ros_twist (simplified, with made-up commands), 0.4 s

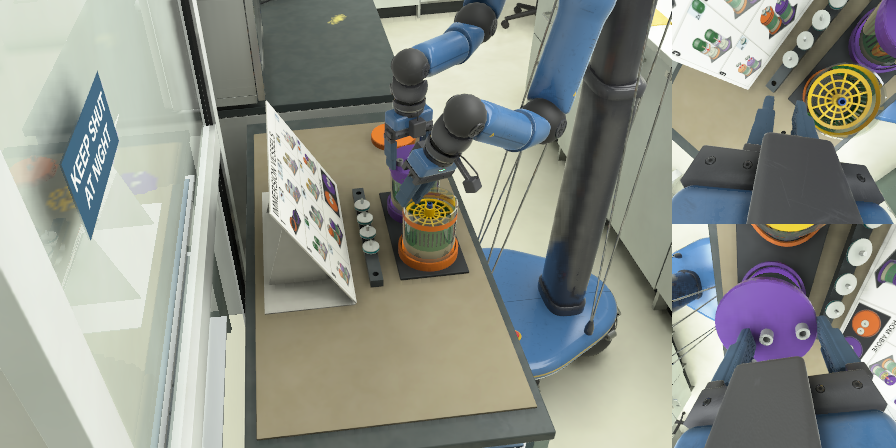R 452 231 171, 0 0 -100, 94 35 0, 77. L 488 436 219, 38 -20 -90, -84 -48 -24, 25. Base. Camera 698 1459 1026, -5 -77 -64, -99 10 -5

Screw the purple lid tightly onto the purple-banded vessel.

right_twist: {linear: {x: 0.000, y: 0.000, z: 0.000}, angular: {x: 0.00, y: 0.00, z: 0.00}}
right_gripper: {position: 0.048}
left_twist: {linear: {x: 0.000, y: 0.000, z: 0.000}, angular: {x: 0.00, y: 0.00, z: 0.00}}
left_gripper: {position: 0.025}
cmd_vel: {linear: {x: 0.000, y: 0.000}, angular: {z: 0.000}}
